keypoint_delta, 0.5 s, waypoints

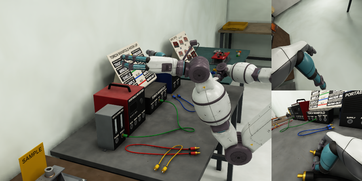R 487 881 2058, 0 76 -65, -100 2 2, 16, tips 24 33 133, 26 83 135, 8 54 92. L -8 334 1251, -70 -10 70, 71 2 71, 119, tips 21 14 152, 30 -130 154, 6 -130 154. Base. Camera 881, -2 36 93, 100 4 0

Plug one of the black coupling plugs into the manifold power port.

R503502499495500499504500499t500500500i501492501m500501501 L500499501t500500500i500500500m500500500 B500500500
